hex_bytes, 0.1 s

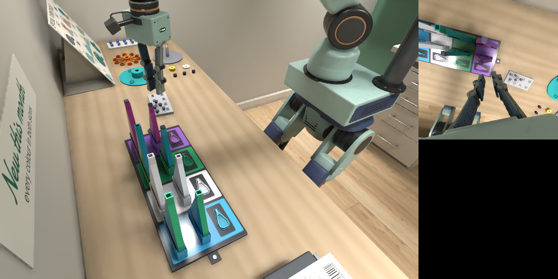R -136 348 587, 1 100 -2, -83 2 56, 21. Base. Camera 543, 2 68 73, 100 -3 0

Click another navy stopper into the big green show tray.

72C8C88777F98016A7D9D800800800
